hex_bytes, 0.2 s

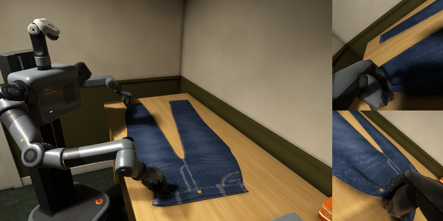R -40 651 645, 2 100 5, 84 -4 53, 8, tips 17 45 120, 25 68 124, 6 71 123, -15 70 121. L -275 651 1483, 6 100 -2, -87 4 -50, 3, tips 15 -35 123, 24 -55 124, 6 -55 123, -13 -53 121. Camera 668, 1 42 91, 100 -2 0

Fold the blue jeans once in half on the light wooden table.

8018028008008007FFFFF8008108048008008008007EE7FE8007EF8037FE8018008008007FFFFF8008008008008008008008157F68028117FA
